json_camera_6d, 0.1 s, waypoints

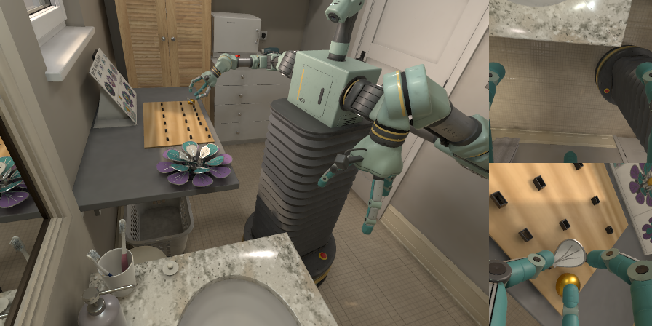R -276 -389 1465, -72 66 20, -58 -74 35, 41, tips 0 -28 147, 25 14 146, -24 14 147. L 246 77 567, -9 81 58, -79 -41 45, 142, tips 0 82 147, 71 -41 147, -71 -41 147. Base. Camera 645, 9 -81 -58
{"right": {"position": [-0.276, -0.389, 1.465], "rotation": [-0.381, -0.140, -0.914, -0.577, -0.736, 0.353], "gripper": 0.041, "thumb": [0.000, -0.028, 0.147], "index": [0.025, 0.014, 0.146], "middle": [-0.024, 0.014, 0.147]}, "left": {"position": [0.246, 0.077, 0.567], "rotation": [-0.605, 0.416, -0.679, -0.791, -0.409, 0.454], "gripper": 0.142, "thumb": [0.000, 0.082, 0.147], "index": [0.071, -0.041, 0.147], "middle": [-0.071, -0.041, 0.147]}, "base": [0.000, 0.000, 0.000]}

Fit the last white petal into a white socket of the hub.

{"right": {"position": [-0.285, -0.381, 1.473], "rotation": [-0.383, -0.140, -0.913, -0.572, -0.740, 0.353], "gripper": 0.041, "thumb": [0.000, -0.028, 0.147], "index": [0.025, 0.014, 0.146], "middle": [-0.025, 0.014, 0.147]}, "left": {"position": [0.247, 0.078, 0.567], "rotation": [-0.606, 0.423, -0.673, -0.790, -0.413, 0.453], "gripper": 0.142, "thumb": [0.000, 0.082, 0.147], "index": [0.071, -0.041, 0.147], "middle": [-0.071, -0.041, 0.147]}, "base": [0.000, 0.000, 0.000]}
